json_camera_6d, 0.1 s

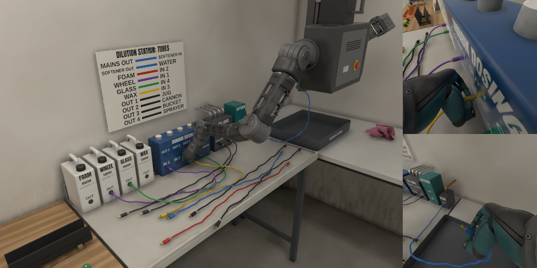R 657 -270 1899, -12 99 -6, -73 -4 68, 1, tips 20 36 106, 18 59 108, 6 46 63, -10 44 56. L -63 141 1598, 1 60 80, 70 -58 42, 1, tips 16 -35 105, 18 -58 108, 7 -45 63, -10 -43 56. Base. Camera 789, -3 -92 -39
{"right": {"position": [0.657, -0.270, 1.899], "rotation": [-0.671, -0.123, -0.731, -0.732, -0.044, 0.680], "gripper": 0.001, "thumb": [0.020, 0.036, 0.106], "index": [0.018, 0.059, 0.108], "middle": [0.006, 0.046, 0.063], "ring": [-0.010, 0.044, 0.056]}, "left": {"position": [-0.063, 0.141, 1.598], "rotation": [-0.713, -0.555, 0.428, 0.701, -0.577, 0.420], "gripper": 0.001, "thumb": [0.016, -0.035, 0.105], "index": [0.018, -0.058, 0.108], "middle": [0.007, -0.045, 0.063], "ring": [-0.010, -0.043, 0.056]}, "base": [0.000, 0.000, 0.000]}

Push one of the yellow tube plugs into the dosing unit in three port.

{"right": {"position": [0.655, -0.271, 1.901], "rotation": [-0.670, -0.122, -0.732, -0.733, -0.047, 0.679], "gripper": 0.000, "thumb": [0.020, 0.046, 0.101], "index": [0.020, 0.050, 0.103], "middle": [0.006, 0.046, 0.063], "ring": [-0.011, 0.043, 0.055]}, "left": {"position": [-0.073, 0.129, 1.608], "rotation": [-0.707, -0.566, 0.424, 0.707, -0.574, 0.412], "gripper": 0.000, "thumb": [0.021, -0.053, 0.094], "index": [0.023, -0.039, 0.094], "middle": [0.007, -0.045, 0.063], "ring": [-0.010, -0.043, 0.056]}, "base": [0.000, 0.000, 0.000]}
